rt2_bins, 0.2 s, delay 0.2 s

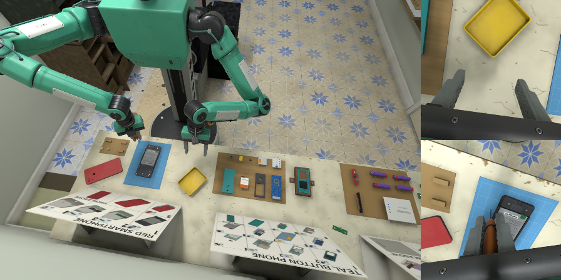R 457 -42 917, 5 2 -100, -46 89 -1, 15. L 492 236 918, 34 -1 -94, -2 -100 1, 71. Base. Camera 877 368 1751, -48 -8 -88, -14 99 -2

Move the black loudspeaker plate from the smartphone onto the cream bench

0 130 111 132 138 126 47 255 124 104 122 128 138 127 90 128 128 128
